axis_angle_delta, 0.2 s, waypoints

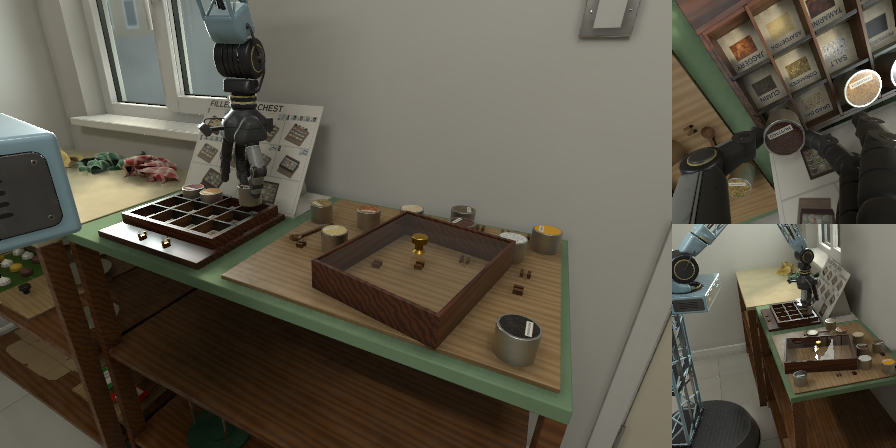R 623 275 104, 0 3 -100, 30 95 3, 48, tips 0 -37 175, 30 97 176, 0 35 177, -30 103 174. Base. Camera 94 -457 381, 69 60 -40, 66 -76 0

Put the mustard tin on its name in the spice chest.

position: -0.1 0.0 -0.1; rotation: 0.23 -0.13 -0.96 0.3; gripper: 3.3; thumb: 0.0 3.1 -1.1; index: 0.0 0.0 0.0; middle: 0.0 -4.7 -2.0; ring: 0.0 0.6 -0.4
base: 0.0 0.0 0.0
